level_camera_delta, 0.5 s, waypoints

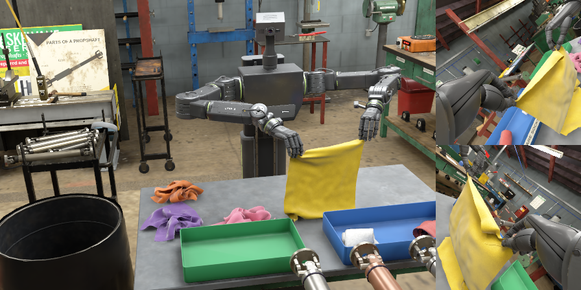R 249 678 1589, 31 89 -34, 59 -46 -66, 0, tips 16 42 104, 17 54 106, 3 39 106, -11 41 102, -23 42 92. L 490 638 1618, -21 89 -40, 43 45 78, 0, tips 13 -34 105, 21 -40 105, 3 -40 106, -10 -38 103, -24 -40 92. Base. Camera 1735, -2 37 93, 100 4 0

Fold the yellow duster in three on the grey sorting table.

R505415454479500482500t499513494i500492498m501495497l500500500 L506415454476499512501t502482493i495509496m501506497r500499500l500499500 B500500500
